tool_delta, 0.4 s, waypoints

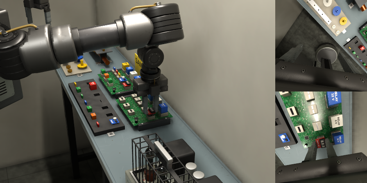R 32 711 1175, 0 100 0, 93 0 36, 27. L -431 533 1611, 0 100 0, 79 0 -61, 110. Base. Camera 1619, -1 48 88, 100 2 0

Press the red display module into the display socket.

R500501515500500500474 L500500500 B500500500
